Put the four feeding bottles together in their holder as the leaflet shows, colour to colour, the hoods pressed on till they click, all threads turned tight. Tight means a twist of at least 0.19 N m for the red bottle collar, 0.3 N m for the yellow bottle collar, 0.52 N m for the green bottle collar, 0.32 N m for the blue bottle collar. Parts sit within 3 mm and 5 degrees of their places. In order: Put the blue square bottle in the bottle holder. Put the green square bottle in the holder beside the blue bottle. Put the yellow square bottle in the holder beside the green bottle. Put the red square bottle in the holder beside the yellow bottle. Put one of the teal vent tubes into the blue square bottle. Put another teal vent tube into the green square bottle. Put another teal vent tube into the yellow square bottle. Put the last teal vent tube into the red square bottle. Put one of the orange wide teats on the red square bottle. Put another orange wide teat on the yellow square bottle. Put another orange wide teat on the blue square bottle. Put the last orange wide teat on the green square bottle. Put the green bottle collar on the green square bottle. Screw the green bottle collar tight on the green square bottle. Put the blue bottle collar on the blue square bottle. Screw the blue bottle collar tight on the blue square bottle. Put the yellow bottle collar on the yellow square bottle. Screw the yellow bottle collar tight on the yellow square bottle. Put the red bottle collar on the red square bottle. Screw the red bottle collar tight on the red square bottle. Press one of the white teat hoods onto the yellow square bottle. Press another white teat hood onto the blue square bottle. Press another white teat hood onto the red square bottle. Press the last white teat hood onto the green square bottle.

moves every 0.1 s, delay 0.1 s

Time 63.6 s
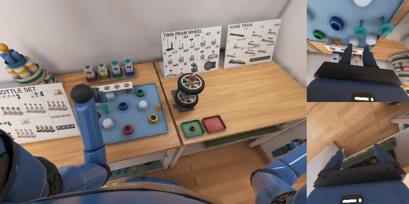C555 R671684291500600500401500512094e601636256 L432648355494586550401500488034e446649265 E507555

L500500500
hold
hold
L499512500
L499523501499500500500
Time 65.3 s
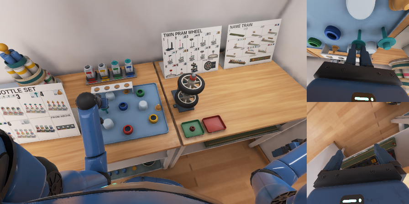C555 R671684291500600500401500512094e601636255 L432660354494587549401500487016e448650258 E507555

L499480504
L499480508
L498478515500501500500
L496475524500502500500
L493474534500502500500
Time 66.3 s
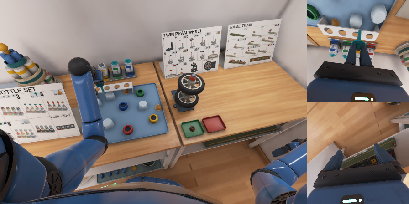C555 R671684291500600500401500512094e601636255 L428637378494587549401500488016e441638293 E507555

L487488550
L487490550
L487492550
L486494549
L486496548
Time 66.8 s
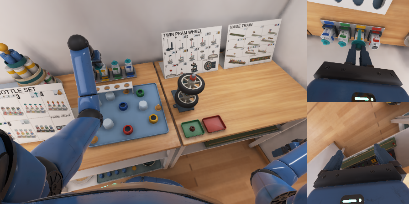C555 R671684291500600500401500512094e601636255 L420630409494587548401500487016e437621313 E507555

L488499545
L491502535
L494503524
L496503515
L498503508
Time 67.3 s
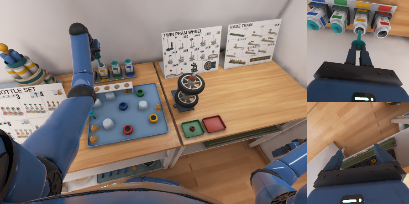C555 R671684291500600500401500512094e601636255 L415630429494587549401500487016e433602326 E507555

hold
L500501501
hold
hold
hold
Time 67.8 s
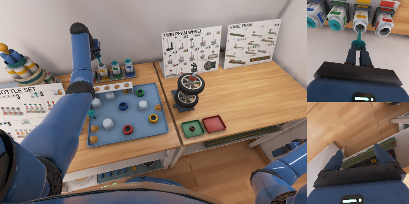C555 R671684291500600500401500512094e601636255 L414631432494587549401500487016e433599327 E507555

L501513500
L501526501
L500531500
L500529500
L500522500
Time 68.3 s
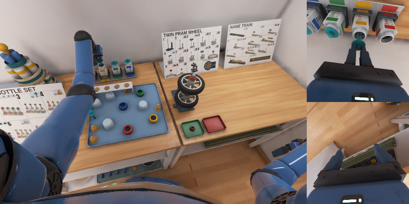C555 R671684291500600500401500512094e601636255 L414642432494587549401500487016e434601326 E507555

L500514499
L500509499
L500506499500500501518
L500502500
L500501500500500500500
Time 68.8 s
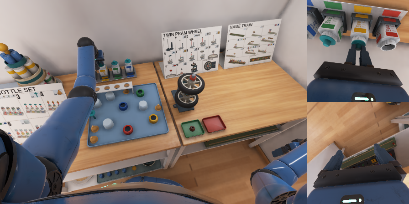C555 R671684291500600500401500512094e601636256 L414648433493587549401500487016e434603326 E507555

hold
hold
hold
hold
hold
L501497493
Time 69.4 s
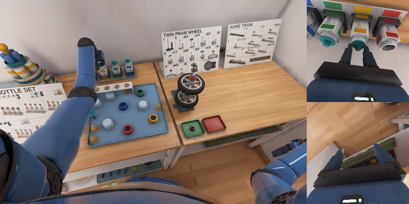C555 R671684291500600500401500512094e601636255 L414648433493587549401500487034e434603325 E507555

L501495484
L501496473500499500500
L501497463500498500500
L501499456500498500500
L500500453500498500500
